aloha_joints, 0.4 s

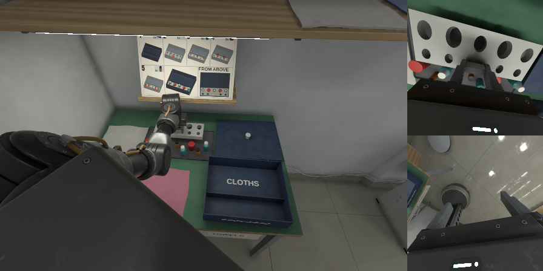R joints -35 127 17 112 -57 19 135, 438 -487 409, 0 0 -100, 0 -100 0, 110. L joints 30 15 27 57 12 -84 -10, 547 558 87, 9 5 -99, 54 -84 0, 39. Torso joints 939. Base. Head 38 50. Camera 111 47 830, 51 39 -77, 61 -79 0
[0.517, 0.269, 0.479, 0.999, 0.204, -1.470, -0.183, 0.36, -0.617, 2.224, 0.304, 1.949, -0.993, 0.335, 2.352, 1.00, 0.939, 0.000, 0.000, 0.000, 0.662, 0.873]

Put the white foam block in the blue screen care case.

[0.491, 0.266, 0.447, 1.137, 0.225, -1.587, -0.174, 0.31, -0.617, 2.223, 0.304, 1.949, -0.993, 0.334, 2.351, 1.00, 0.939, 0.000, 0.000, 0.000, 0.662, 0.873]
